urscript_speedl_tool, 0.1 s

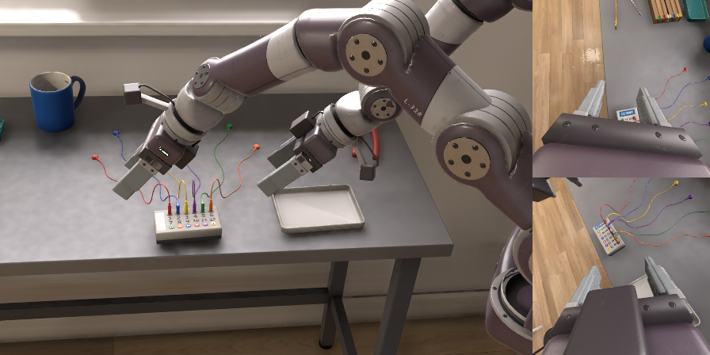R 59 756 988, -69 73 3, 19 13 97, 81. L -165 735 931, -61 79 3, 12 6 99, 58. Camera 872, 4 61 79, 100 -6 0

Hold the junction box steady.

speedl(in_tool([0.017, -0.035, 0.140, 0.43, -0.04, -0.82]), a=5) # right
rq_move(35) # right
speedl(in_tool([-0.097, 0.027, 0.017, 0.26, -0.61, -0.65]), a=5) # left
rq_move(98) # left
